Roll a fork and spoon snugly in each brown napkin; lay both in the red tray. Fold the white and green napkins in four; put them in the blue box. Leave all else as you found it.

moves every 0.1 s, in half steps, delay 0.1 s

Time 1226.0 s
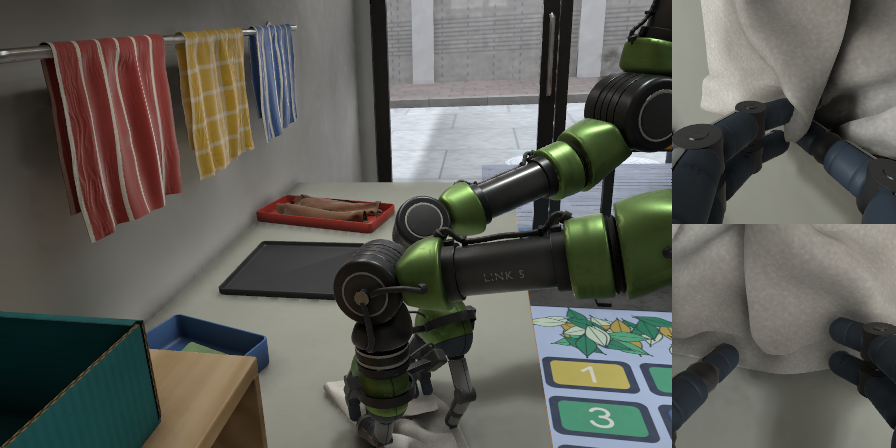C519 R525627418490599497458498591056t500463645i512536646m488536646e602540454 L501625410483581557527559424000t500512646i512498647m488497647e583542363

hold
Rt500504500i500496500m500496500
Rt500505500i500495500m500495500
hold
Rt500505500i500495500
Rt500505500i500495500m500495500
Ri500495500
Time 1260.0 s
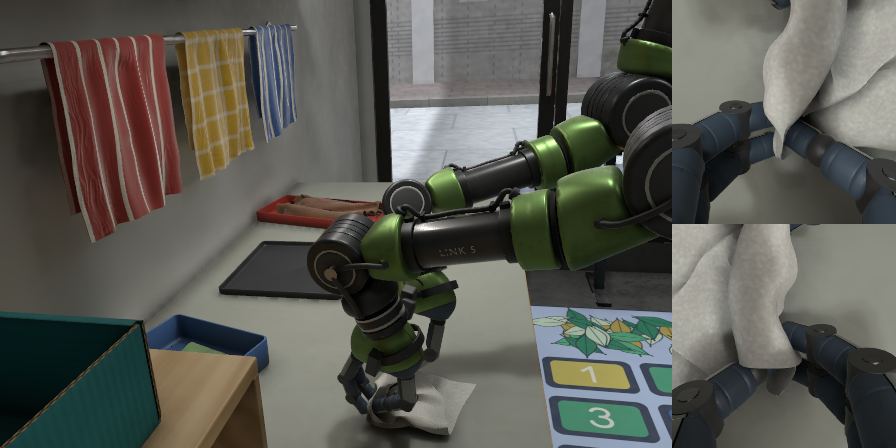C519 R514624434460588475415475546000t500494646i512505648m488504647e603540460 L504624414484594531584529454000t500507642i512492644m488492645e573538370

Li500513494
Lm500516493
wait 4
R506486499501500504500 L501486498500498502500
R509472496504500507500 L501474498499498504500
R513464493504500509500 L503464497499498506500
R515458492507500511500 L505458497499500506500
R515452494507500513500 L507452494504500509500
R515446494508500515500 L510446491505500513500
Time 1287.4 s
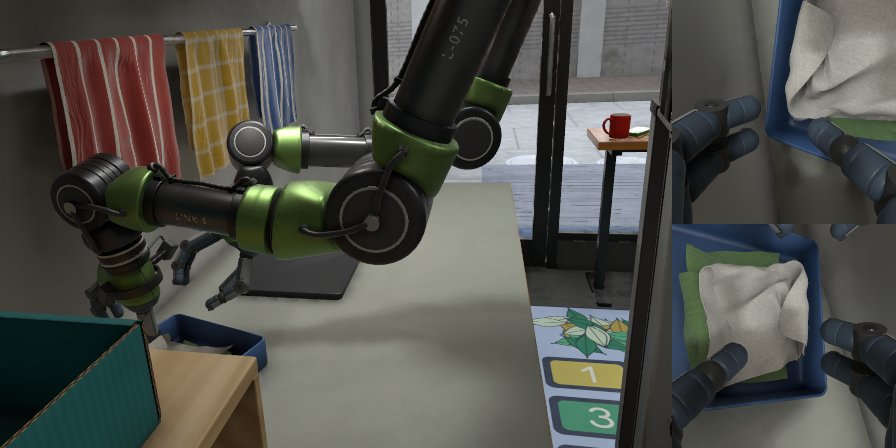C519 R440598457435571473425447540045t500468645i512531647m488530647e549550487 L418600436462580546572557461029t500524645i512477647m488477647e510550396

hold
hold
hold
R518494508502502500500t500498500i500502500m500502500 L503500503489508507500
R533490519504502499500t500496500i500504500m500504500 L506502507478514511500
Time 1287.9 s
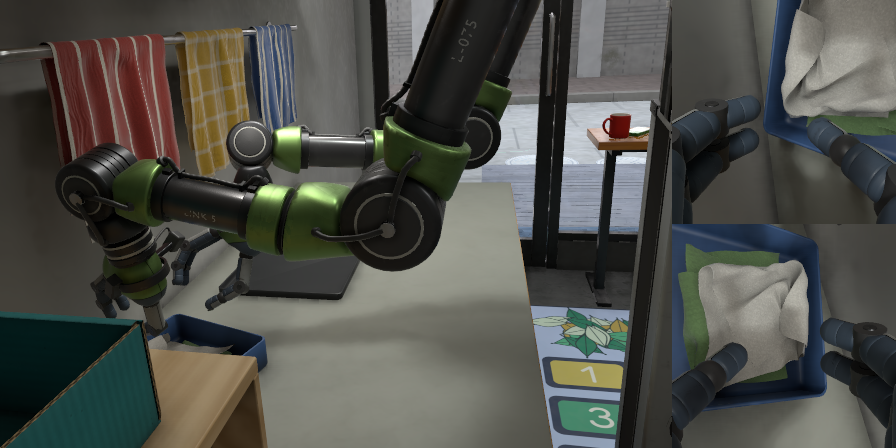C519 R440598457435571473425447540045t500468645i512531647m488530647e549550487 L420598434462580547572557461029t500524645i512477647m488477647e512551395

R545486526506504499500 L508504508471518517500
R546484530506504499500t500497500i500504500m500504500 L509504510467518518500
R548486530506504499500t500497500i500503500m500503500 L509506510467520518500
R546486530506504499500t500496500i500504500m500504500 L509504510465520518500t500499500i500501500m500501500
R546486528506504499500 L508506508465520518500
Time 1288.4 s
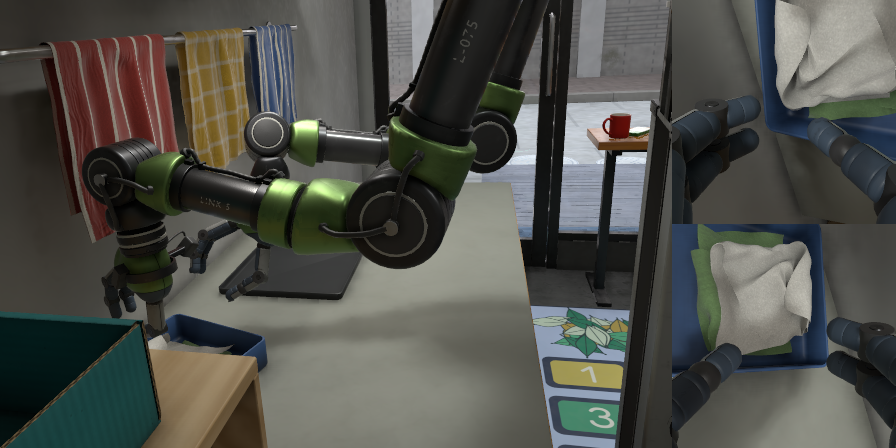C519 R448596462435573477426446540054t500464645i512535647m488535647e557553488 L421599436459583537561555443029t500524645i512477647m488477647e515552397

R545486526506504499500t500496500i500504500m500504500 L508506508467520518500
R543488525506504499500 L510506508470526513500
R537490524506504499500t500497500i500504500m500504500 L510506508473532508500
R534492523 L510506508476538504500
R530490522504502499500t500497500i500504500m500504500 L508506506476540502500
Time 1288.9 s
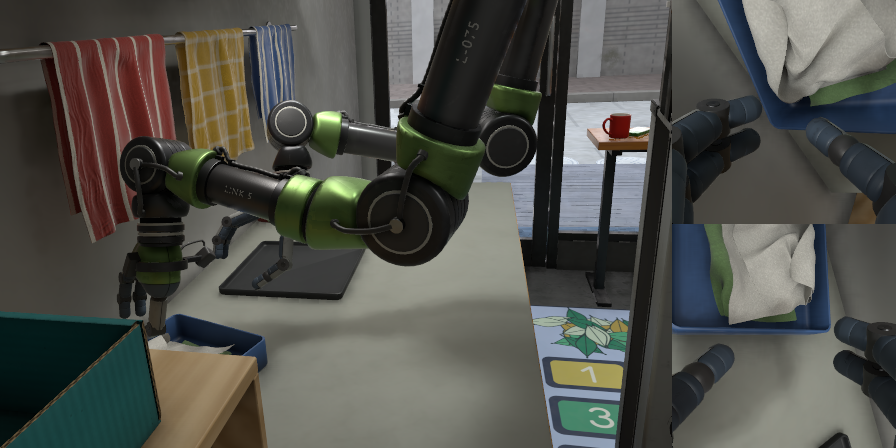C519 R456594467435574482426446540063t500459645i512539647m488539647e565555489 L422600437455586525543546422027t500523645i512478647m488478647e518552400

R530492522504502499500t500497500 L508504506478540501500
R530490522t500496500i500504500m500504500 L508504506478540503500
R532492521504502499500 L508506508478540503500
R532492521504502499500t500496500i500503500m500503500 L510506508478540501500t500499500m500501500
R529492520504502499500 L510506508478540501500i500501500
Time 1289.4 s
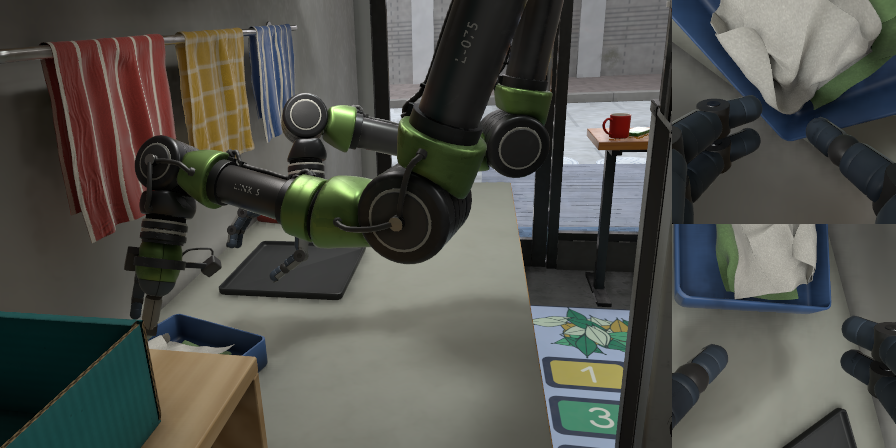C519 R462592472436575484426445540072t500455645i512544647m488544647e570556490 L424602439461589523518532407027t500523645i512478647m488478647e519552401

R530492522504502499500t500497500i500503500m500503500 L510506508478540501500
R529490520t500498500m500503500 L508506508476540502500
R529492520504502499500t500497500i500503500m500503500 L508504508478540501500
R527494518504504499500t500498500 L508504508480542501500
R522494515t500497500i500503500m500503500 L507506511482542500500
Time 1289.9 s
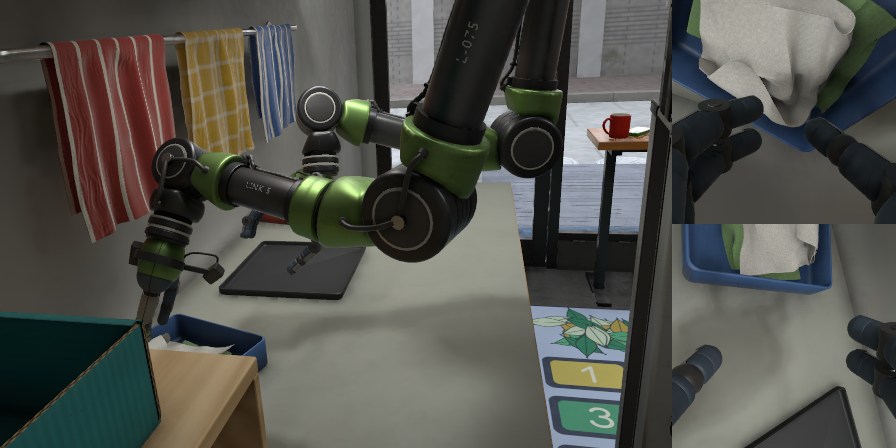C519 R468590476436576487427445539079t500451645i512547647m488547647e576557490 L426604440467592519490516402026t500522645i512479646m488479647e520552402

R520494514 L507506513484542500500
R519496512504502499500t500498500i500503500m500503500 L505506513485542499500
R517498512 L507506513485542499500
R517498512504502501500t500498500i500502500m500502500 L508506515485544499500t500499500m500501500
R517498512 L508506515485544499500t500499500i500501500
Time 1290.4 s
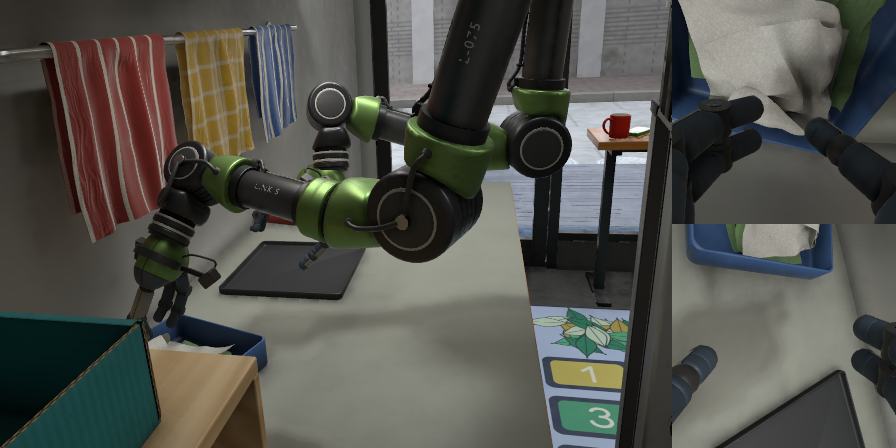C519 R472590480436576490427444539085t500448645i512551647m488551647e579557490 L427605443473595517460505408026t500522645i512479646m488479647e521553402

R519496512502502500500t500497500i500502500m500502500 L507506513485544499500t500500501
R519496512504502499500t500498500 L507506513485542499500t500501500
R519496512t500498500i500503500m500503500 L505506513485542499500
R517498512504502499500 L506506515485542499500
R517496512t500498500i500503500m500503500 L506506515485544499500t500499500
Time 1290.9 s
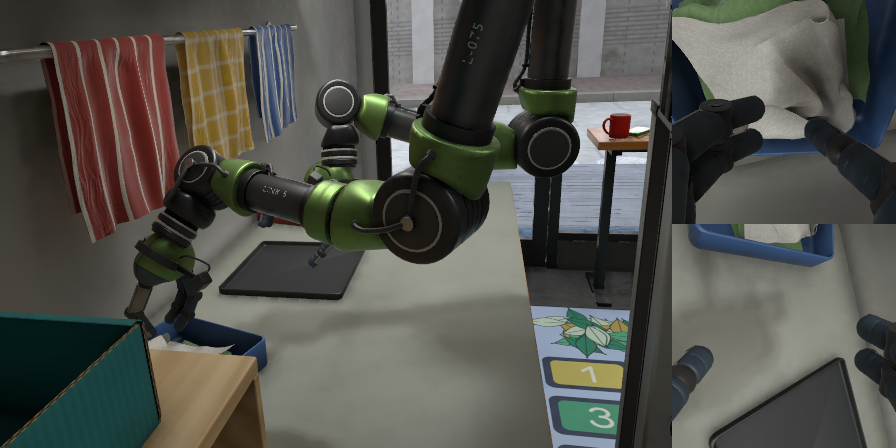C519 R476589482436577492427443539090t500446646i512553647m488553647e583557490 L428607446478597514434496425025t500522646i512480646m488480647e523553402

R517496512504502499500t500498500 L508506515485544499500t500499500
R519496512t500498500 L506506515485544497500
R514498509502502500500 L506506515489542496500
R512498507502502500500t500499500m500501500 L502508518494542493500
L502508518498542492500t500499500i500501500m500501500
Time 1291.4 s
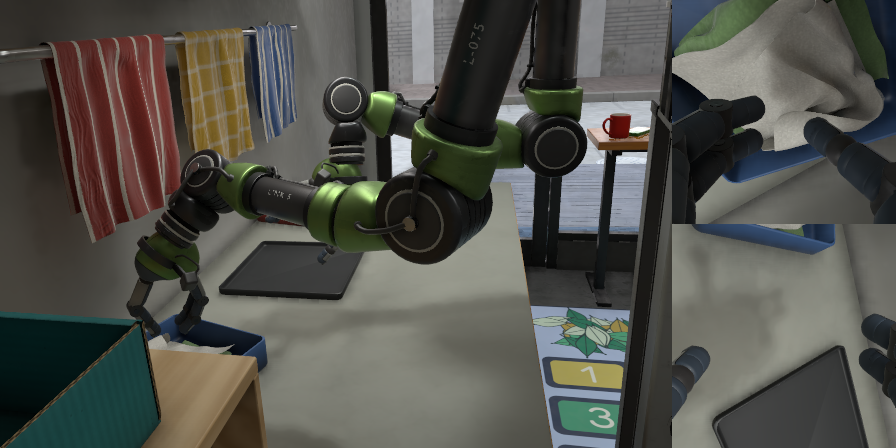C519 R479589485436577495428443539095t500444646i512555647m488555647e585557490 L429608449484598509414491450024t500521645i512480646m488480647e524553402

R507500504502502500500t500499500i500501500 L500508518500542492500
R507500503 L503508520500542490500
R507500504t500499500m500501500 L503510520500542490500
R507498504 L503510520500542490500i500501500m500501500
R507498504502502500500t500499500i500501500 L503510520502542489500i500500501
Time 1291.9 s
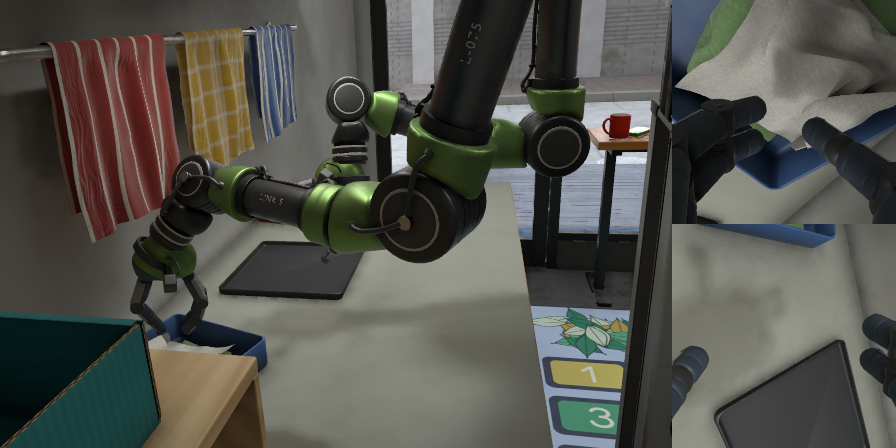C519 R480589486437577496428443539096t500443646i512556647m488556647e587557490 L429611453494599511403497478022t500520645i512481646m488481647e522553402

R507498503 L501508520502542489500t500496499i500502499m500503499
R507500503t500499500i500502500m500501500 L501508520502542489500t500499500i500499500m500501500
R507500503 L501508520500542490500i500501500
R507498504502500500500t500499500m500502500 L503510520500542490500i500499500
R507498504 L503508520500542492500i500501500
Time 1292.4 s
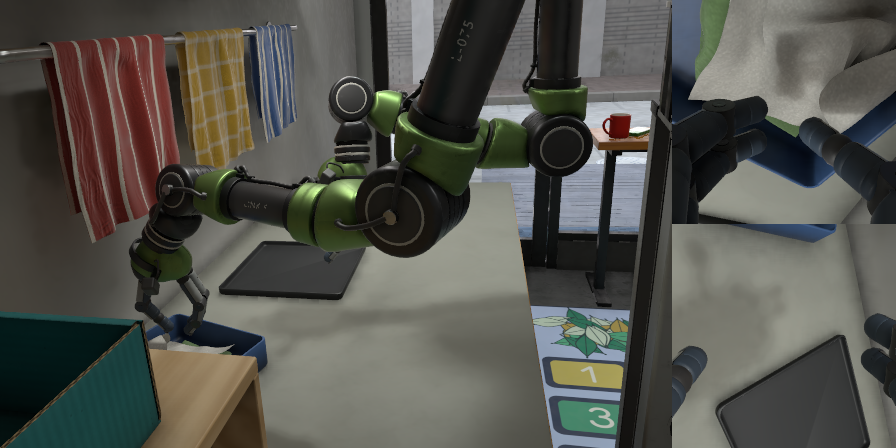C519 R481589487437578497428443539098t500442646i512557647m488557647e588557490 L430613457506599511400505508020t500519645i512481646m488482646e518551404

R505498505502502500500 L502510518500540492500i500501500
L501506514501528494500
hold
hold
hold
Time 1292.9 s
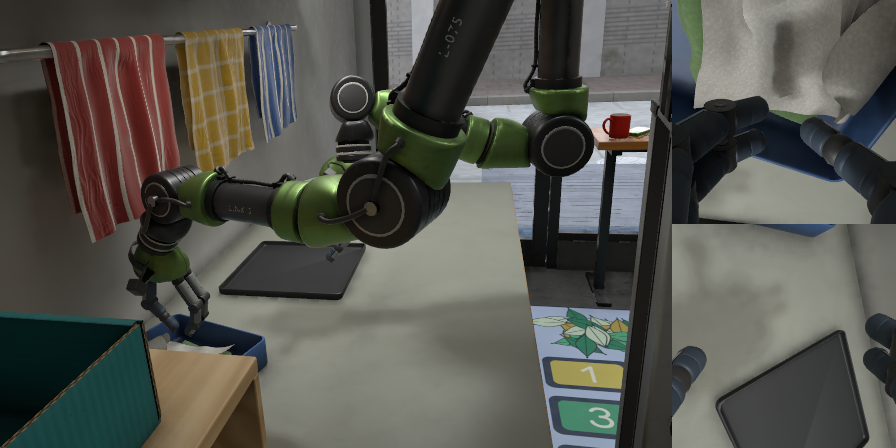C519 R482589488437578499428443539100t500441646i512558647m488558647e588557490 L430615461513599509406510532020t500519645i512482646m488482646e513550406

hold
hold
hold
R501500498
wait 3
L502514500
L502528500500502498500t500496499i500503499m500503499
L500540502t500497500i500503500m500503500
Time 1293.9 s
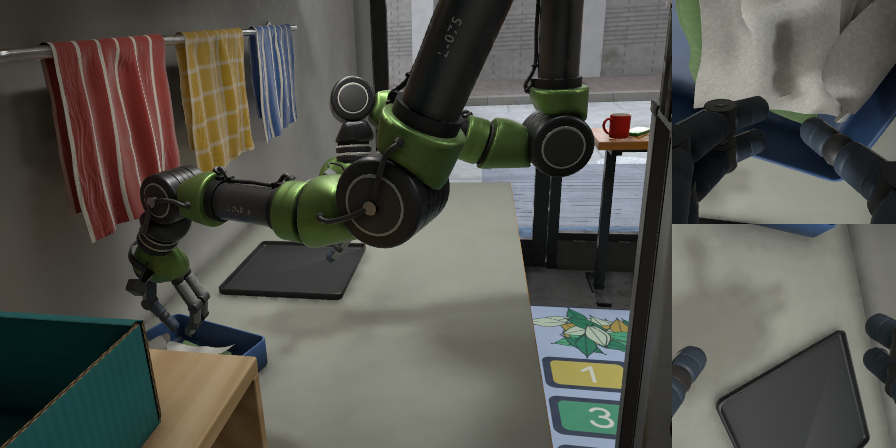C519 R482589488437578499428443539100t500441646i512558647m488558647e588557490 L430615461514599509406510532020t500519645i512482646m488482646e513550406

L500540502498502499500t500494498i500504499m500504499
L500532500t500488495i500509497m500509497
L502522500t500499500i500501500m500501500
L502514500500500500500t500495499i500504499m500504499
L502512500t500505502i500498501m500498501
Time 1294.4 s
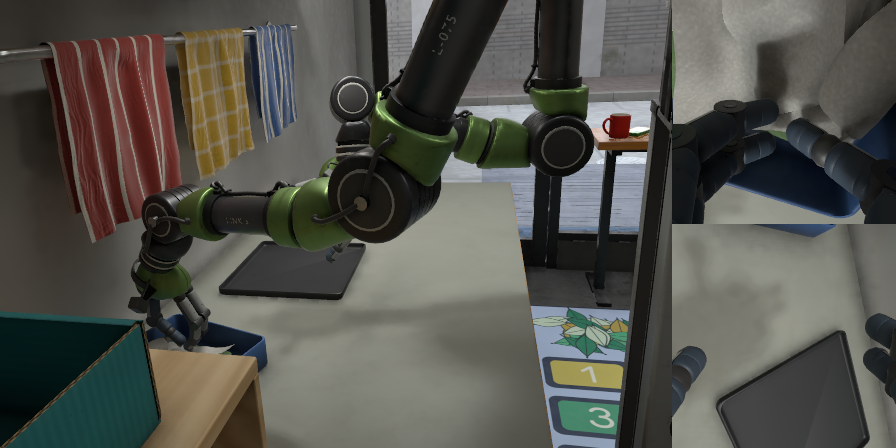C519 R482589488437578499428443539100t500441646i512558647m488558647e588557490 L430623461515599507406512533003t500509642i512489645m488489645e511548407

L502510500t500504502i500498501m500498501
L502510500
Li500498501m500498501
hold
hold
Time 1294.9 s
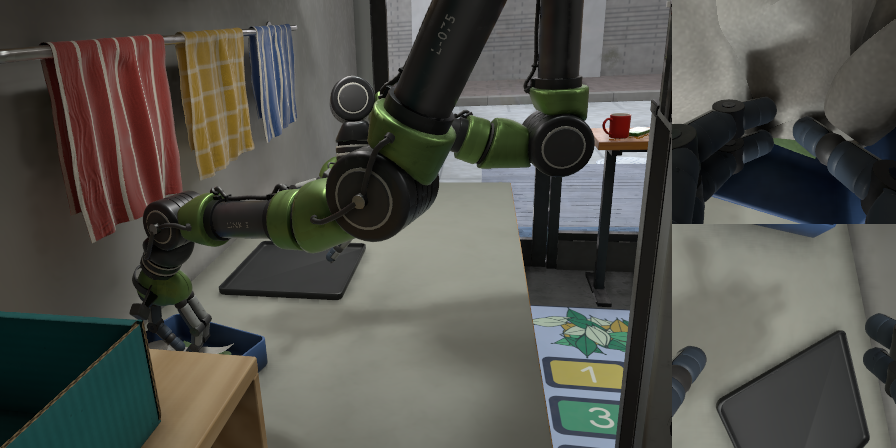C519 R482589488437578499428443539100t500441646i512558647m488558647e588557490 L430625461515599508406512533011t500514645i512487646m488486646e510548408

hold
L501502498500500498500t500502501
hold
L501504498498500499500t500505501i500497500m500497500
L506502499500500500500
L508502498500498502500t500508501i500495500m500496500
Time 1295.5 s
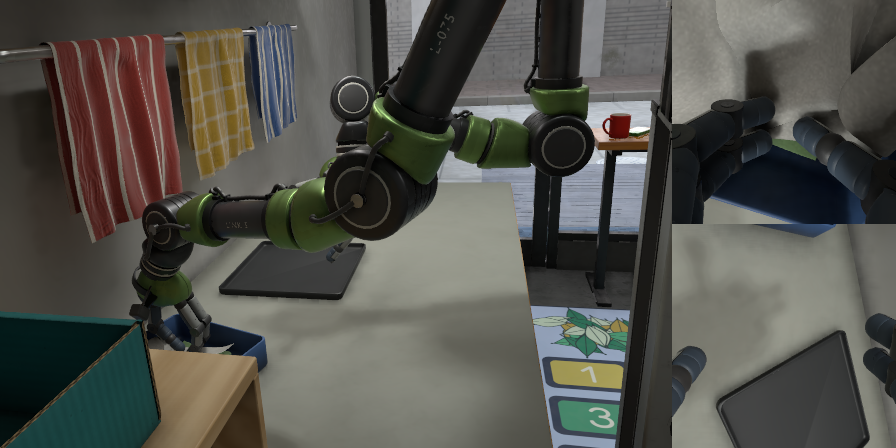C519 R482589488437578499428443539100t500441646i512558647m488558647e588557490 L430625461516599507406512533012t500515645i512485646m488485646e510548408

L509502496502498501500t500509501m500496500
L509502496505498503500t500510501i500496500m500496500
L511504495t500511501i500496500m500496500
L511504495503498503500t500511500i500495500m500495500
L511504495t500511500i500495500
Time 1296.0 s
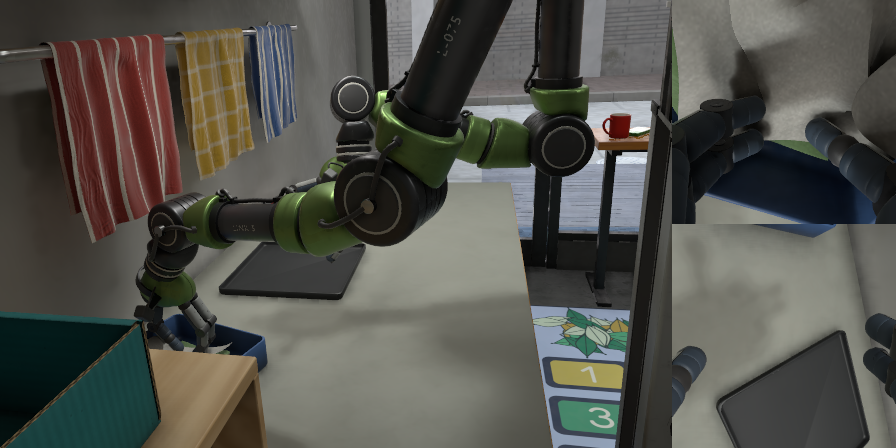C519 R482589488437578499428443539100t500441646i512558647m488558647e588557490 L431625461514599509406510532025t500522645i512480646m488480646e512549406

L509504496502498501500t500511500i500495500m500495500
L510502498502500501500t500508501
Lt500508501i500496500m500496500
L507502496t500505501
L507502496t500501500i500502500m500502500
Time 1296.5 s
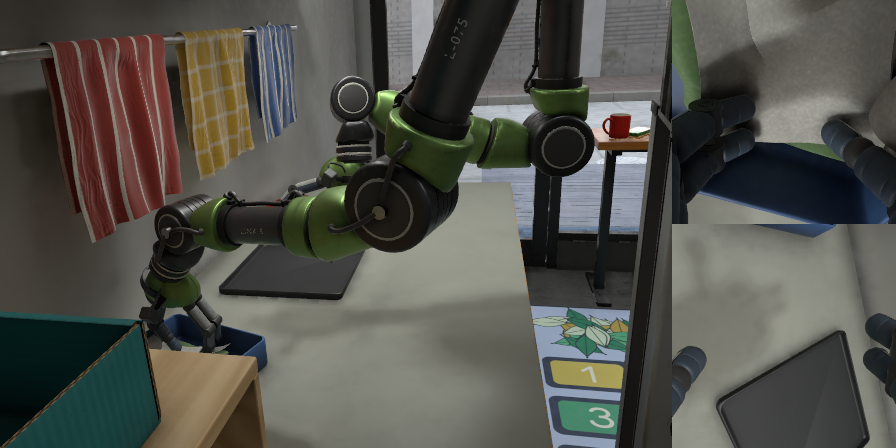C519 R482589488437578499428443539100t500441646i512558647m488558647e588557490 L433625460512599511405508532042t500533645i512474646m488474646e515551405

L507504496500500500500t500494499i500506499m500506499
L506504499t500488498i500509498m500509498
Lt500486498i500510498m500510498
Lt500491499i500506499m500506499
Lt500497500i500503500
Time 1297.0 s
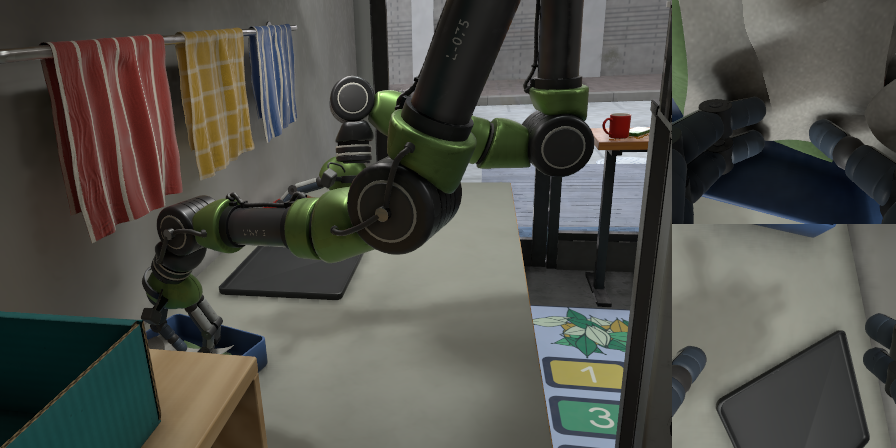C519 R482589488437578499428443539100t500441646i512558647m488558647e588557490 L433626460511599511405507532023t500523643i512482645m488482645e516551404

Lt500500501i500501501m500501501
Lt500502501
L501498498t500502501i500500501m500500501
L501496498t500503501i500497501m500497501
L502492500i500494501m500494501
L502488500t500503502i500493501m500492501
L500486500t500501502i500496501m500496501
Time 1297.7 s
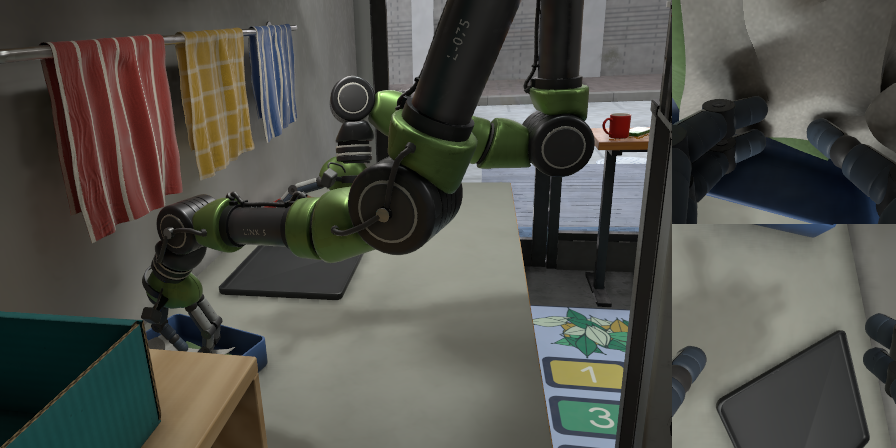C519 R482589488437578499428443539100t500441646i512558647m488558647e588557490 L434625460512599511405508532026t500523644i512480646m488481646e516551404

L496488501501502498500t500500501
L493490504503502495500t500497500i500502500m500502500
L491492504503502493500t500496499i500504499m500503499
L489492505503502493500t500496500i500504500m500504500
L488494503503502493500t500495499i500504499m500504499
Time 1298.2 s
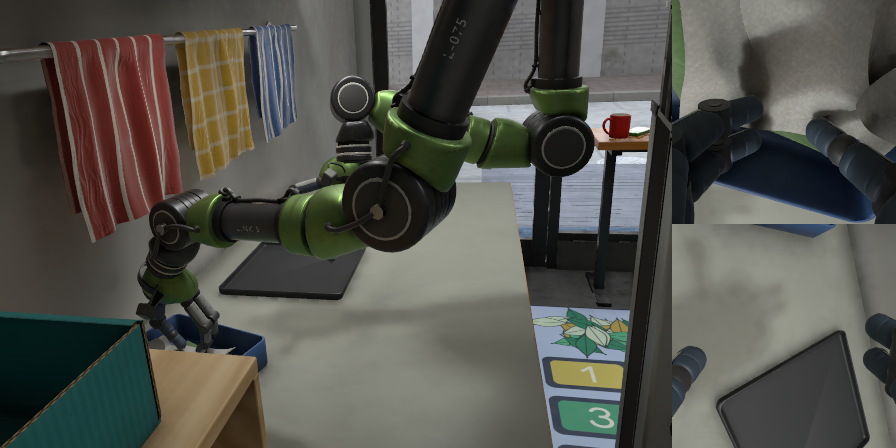C519 R482589488437578499428443539100t500441646i512558647m488558647e588557490 L432623461515598512406510533025t500522645i512480646m488479646e515550405

L490494502504502493500t500497500i500502500m500502500
L490494502504500493500t500497499i500503499m500502499
L491494504503500493500t500492497i500506498m500506498
L495496503503500493500t500499500i500501500m500501500
Lt500495498i500503499m500504499
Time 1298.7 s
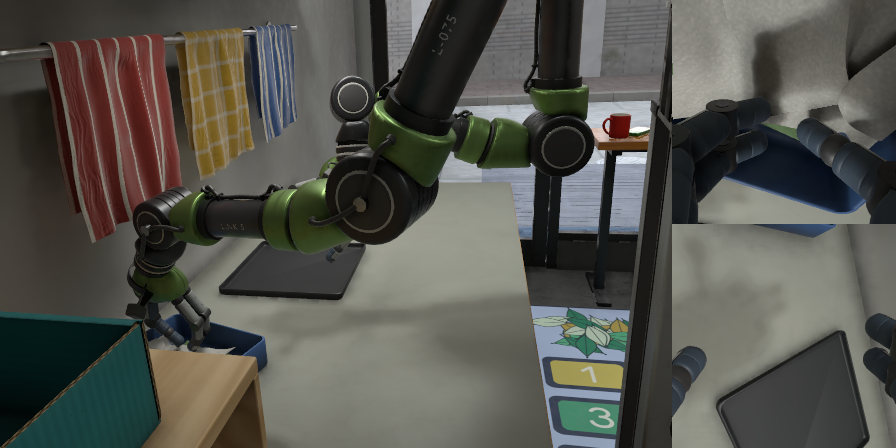C519 R482589488437578499428443539100t500441646i512558647m488558647e588557490 L430622461520597514407514534013t500515644i512485645m488484645e510548406

Lt500504502i500498502m500498502
Lm500499501
Li500498501
hold
L500500500
L500504500
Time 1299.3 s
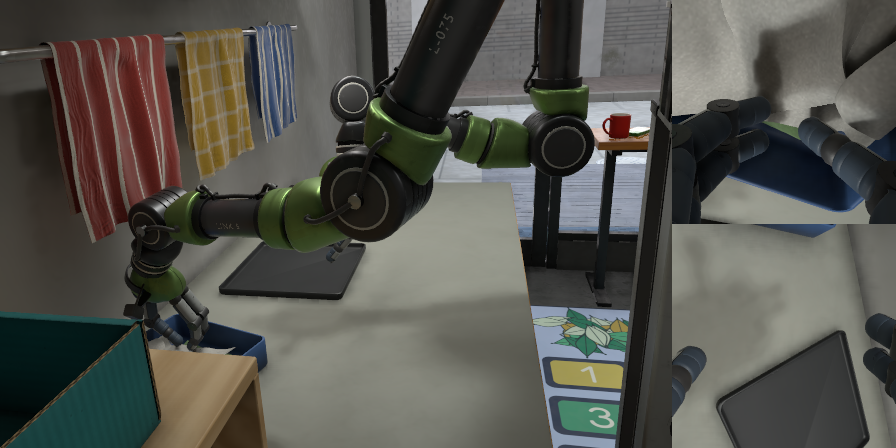C519 R482589488437578499428443539100t500441646i512558647m488558647e588557490 L430622462521597515407515534017t500518645i512483647m488484646e509548407

L500508502500500502500
L502512501
L503514503500498502500
L503512503
L500510502
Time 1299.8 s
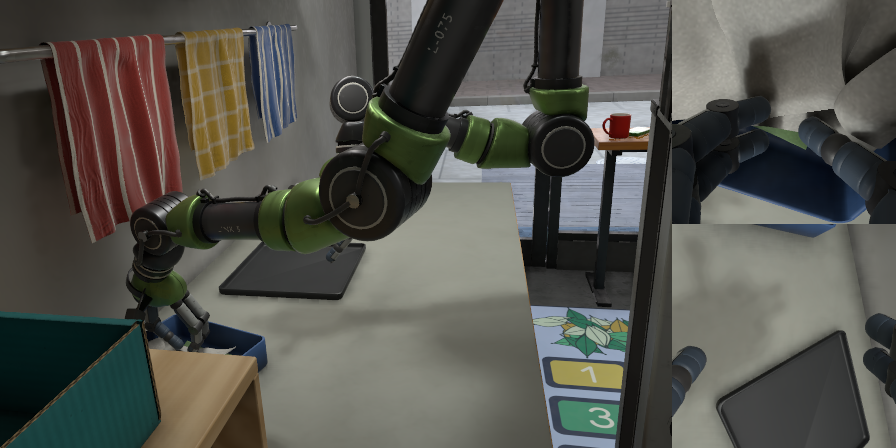C519 R482589488437578499428443539100t500441646i512558647m488558647e588557490 L430624462520597515407514533017t500518645i512483646m488484646e508548407

hold
L502504500t500504500i500497500m500497500
L506502499502500501500
L508502498503502503500t500508500i500495500m500494500
L508502498503502503500t500509501m500496500
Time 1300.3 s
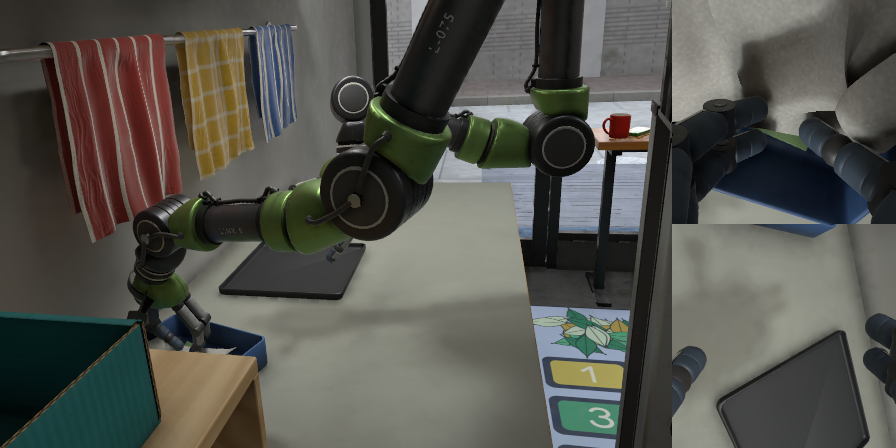C519 R482589488437578499428443539100t500441646i512558647m488558647e588557490 L430625462519597516407513533020t500519645i512481646m488481646e509548407

L508502498503502503500t500511501i500494500m500494500
L508502498503502503500t500511501
L507502496t500512501i500494500m500494500
L509502496501500504500t500511501
Lt500512501i500494500m500494500
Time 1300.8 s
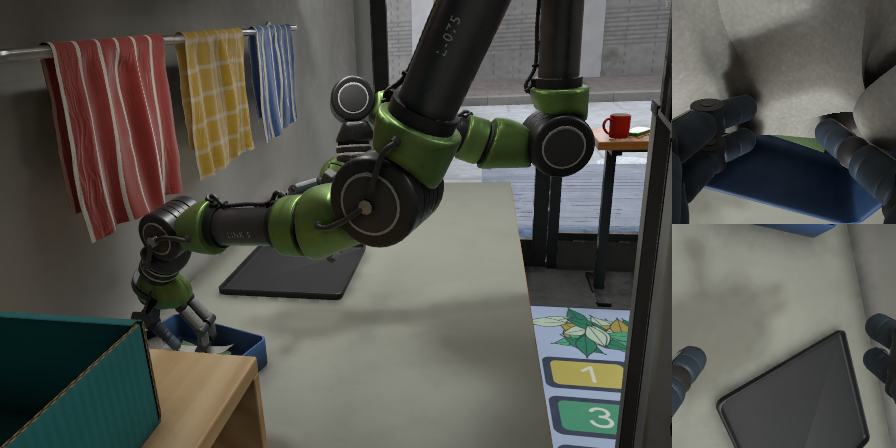C519 R482589488437578499428443539100t500441646i512558647m488558647e588557490 L431625462517597517407510535038t500530645i512474647m488474647e511549406

L507502496i500496500m500496500
L508502498500500502500t500511500i500494500m500494500
L508504498t500508500i500496500m500496500
L510504498500502502500t500508500i500495500m500495500
hold
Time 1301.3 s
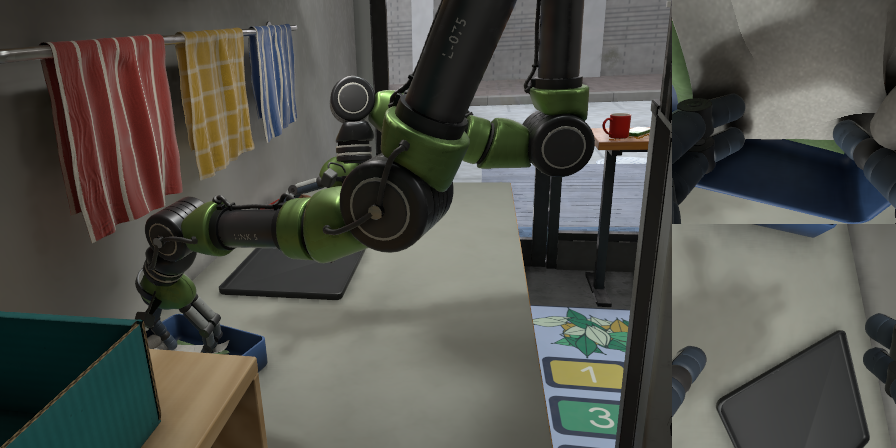C519 R482589488437578499428443539100t500441646i512558647m488558647e588557490 L432625462514597518406507534056t500540645i512467647m488467647e514550404

L509502496t500506500i500495500m500496500
L507502496500500500500t500504500m500497500
L507502496t500502500
L506502499t500498501i500503500m500503500
Lt500493500i500506499m500506499
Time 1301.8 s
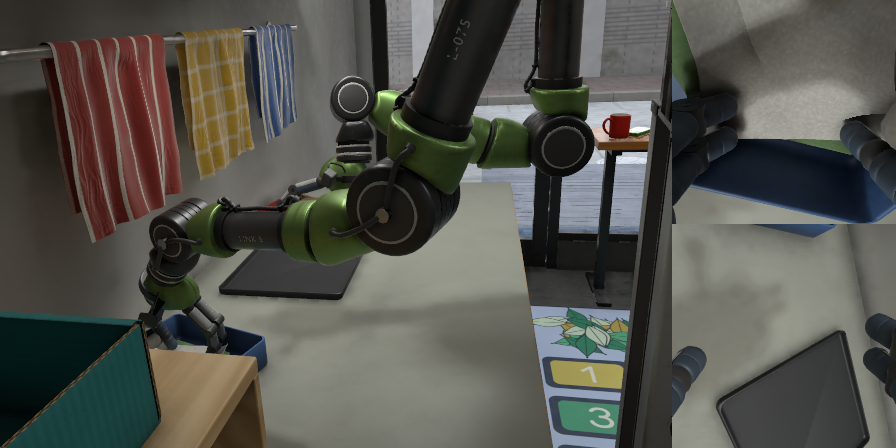C519 R482589488437578499428443539100t500441646i512558647m488558647e588557490 L433625461513597518406506535064t500544645i512463646m488463647e516551403

Lt500488499i500509499m500509499
Lt500488499i500508499m500508499
Li500506500m500506500
Li500504500m500504500
Li500503500m500503500
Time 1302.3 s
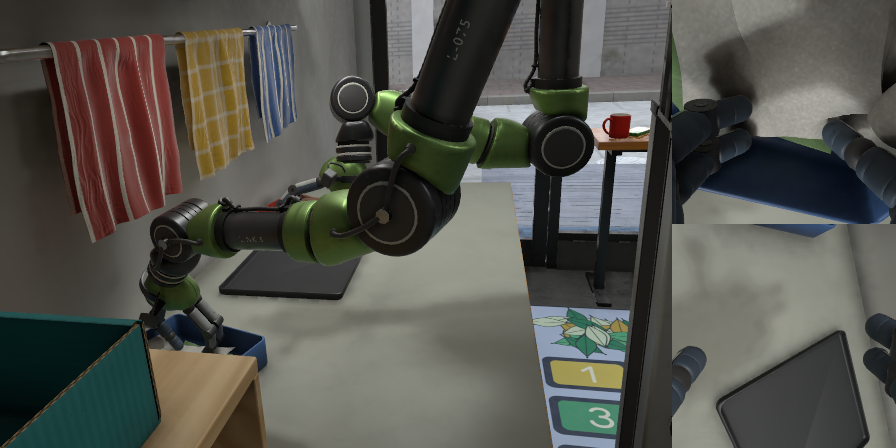C519 R482589488437578499428443539100t500441646i512558647m488558647e588557490 L433625461514597518406507535042t500532644i512473646m488473646e516551403

hold
Lt500500501i500501501
Lm500500501
Lt500501501
hold
Lm500501500
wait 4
L502496500m500499500
L502492500t500499500i500499500
L502488500t500498500i500498500m500497500
L501486498498500500500t500496500i500499500m500499500
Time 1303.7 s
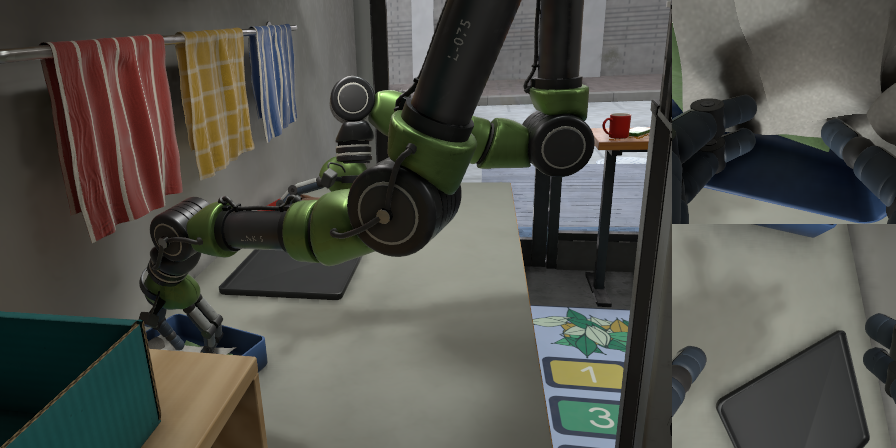C519 R482589488437578499428443539100t500441646i512558647m488558647e588557490 L433625461514597518406507535040t500532645i512475647m488474646e516551403

L503486493494500499500t500496500
L505488486487498499500t500496499i500504499m500504499
L506492480481498496500t500498500i500502500m500503500
L507494478479498497500t500496499i500503499m500503499
L507496478479498497500t500488497i500509498m500508498
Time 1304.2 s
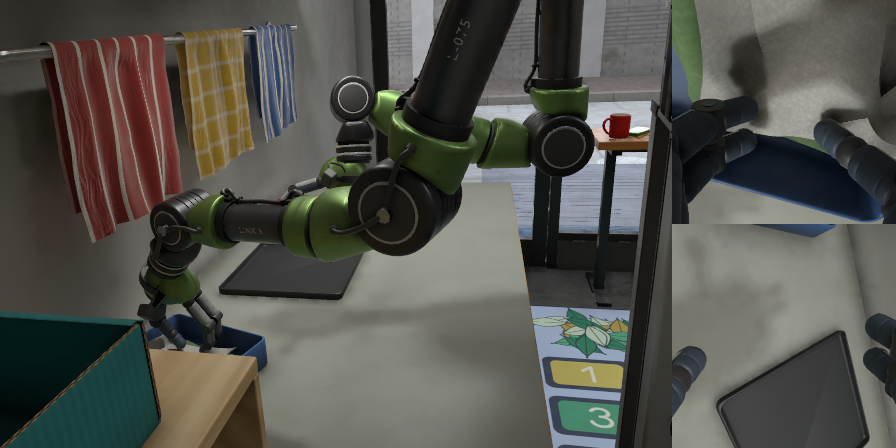C519 R482589488437578499428443539100t500441646i512558647m488558647e588557490 L434623459515598512406510534035t500527645i512476646m488475646e516551404

L507496478479498497500t500497501i500502501m500502501
L505498485t500498500i500502500m500502500
L504502491t500492498i500508498m500508498
L503506495t500501501i500498500m500499500
L504506499m500498501
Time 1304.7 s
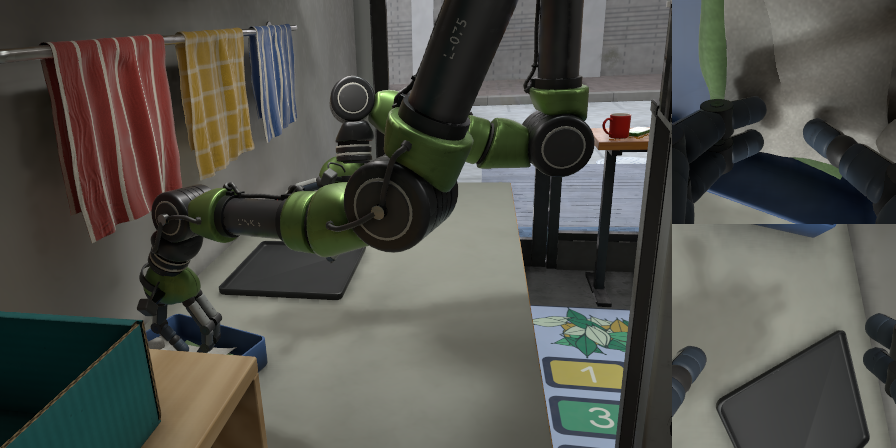C519 R482589488437578499428443539100t500441646i512558647m488558647e588557490 L435623455516599500406516531018t500518643i512483645m488482645e515550405

L504508499
L504506499t500503501i500497501
L505504497
L509502496
L511500495
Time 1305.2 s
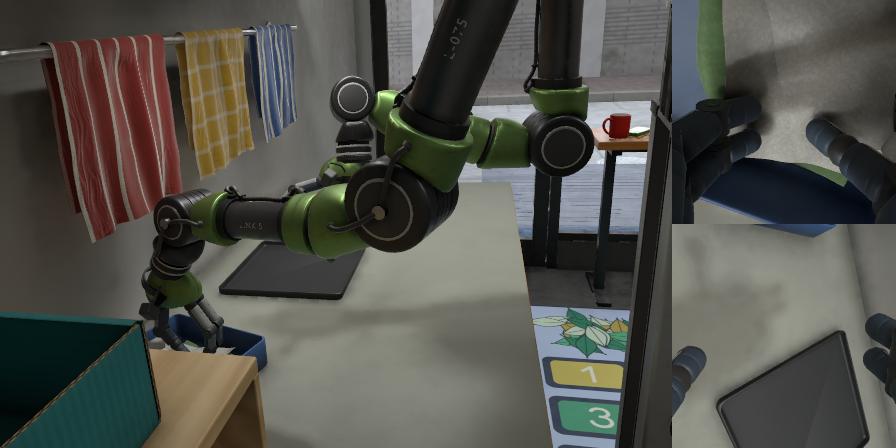C519 R482589488437578499428443539100t500441646i512558647m488558647e588557490 L435624455516599500406516531027t500523645i512478646m488479646e515551405

L511500495
L511500495
L513500495
L513498495
L513498495
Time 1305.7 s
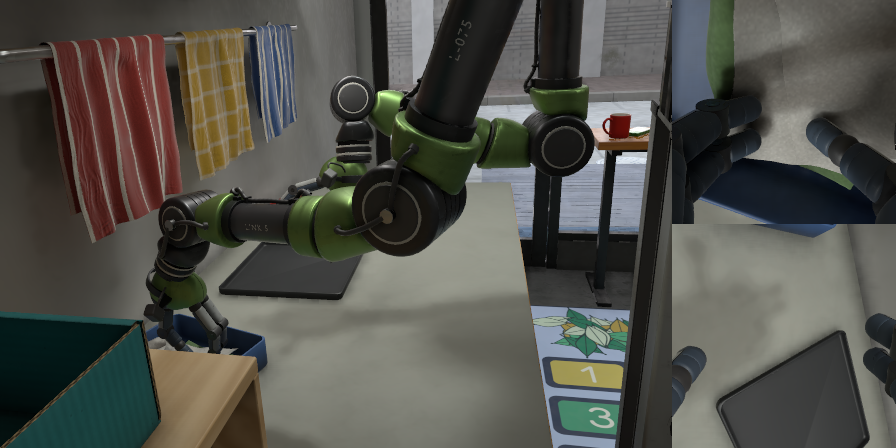C519 R482589488437578499428443539100t500441646i512558647m488558647e588557490 L437625454516599500406515531027t500523645i512478646m488479646e517551404

L511498495
L511500495
L511500495
L511500495
hold
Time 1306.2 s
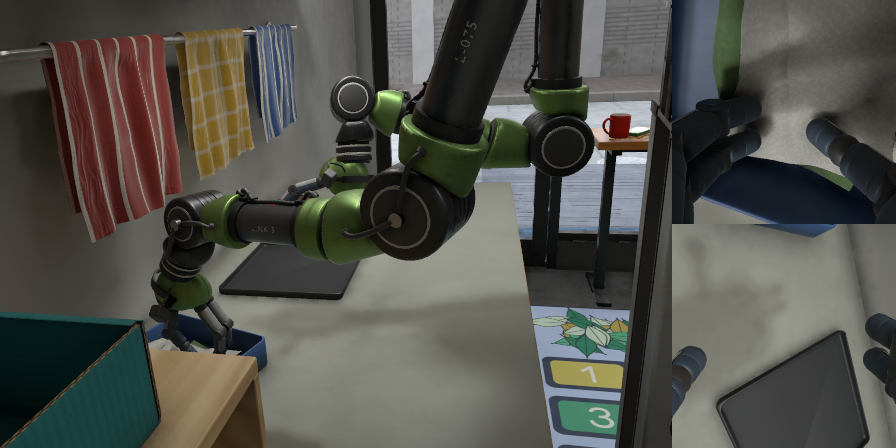C519 R482589488437578499428443539100t500441646i512558647m488558647e588557490 L440625453516599500406515531027t500523645i512478646m488479646e519552403

L505498497
hold
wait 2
L502494500
L502490500
L502486500
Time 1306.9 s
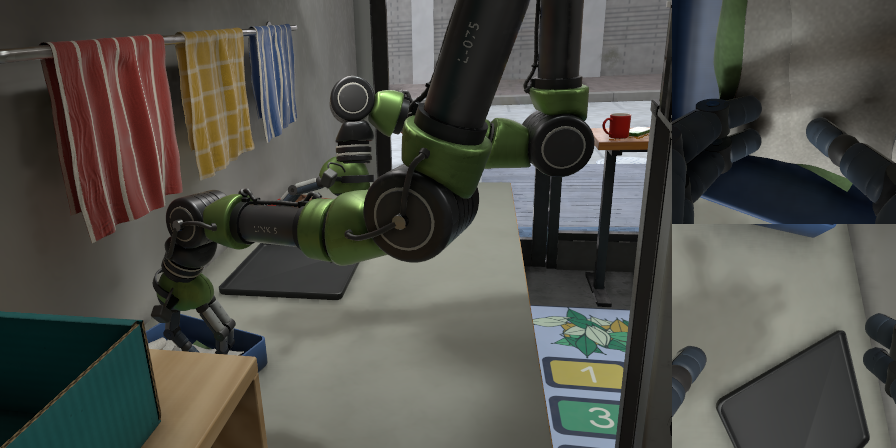C519 R482589488437578499428443539100t500441646i512558647m488558647e588557490 L440624453516599500406516531027t500523645i512478646m488479646e520553402

L500484502
L494486510504500499500
L486492518506500501500t500501500m500499500
L479496524510502500500
L477496526512502499500
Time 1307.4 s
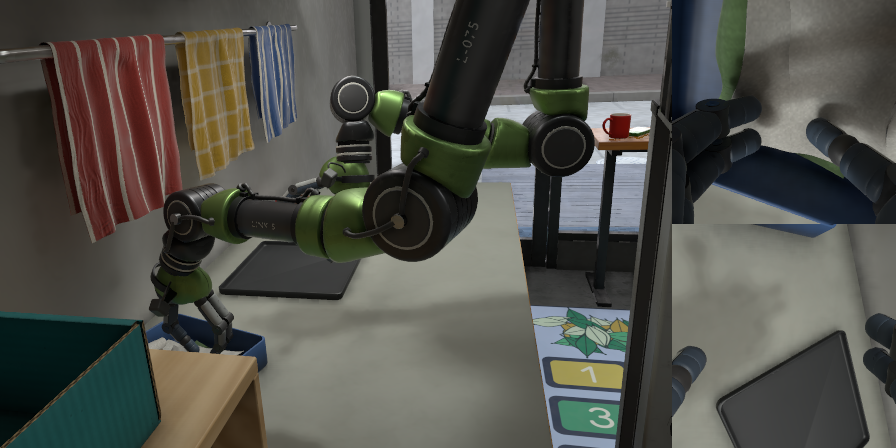C519 R482589488437578499428443539100t500441646i512558647m488558647e588557490 L439622454517599502406515531028t500523645i512478646m488479646e520552403

L477496526512502499500
L477496526512500499500i500499500m500499500
L477496526512500499500
L479496525513502501500
L484496518
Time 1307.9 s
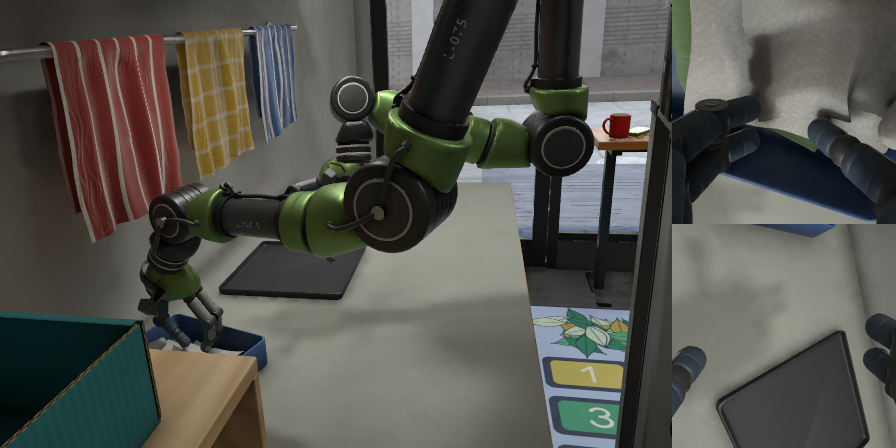C519 R482589488437578499428443539100t500441646i512558647m488558647e588557490 L434622460518598510407513533029t500524646i512477647m488477647e515550405

hold
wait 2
L502498500
hold
L502502501500500498500
L502506501
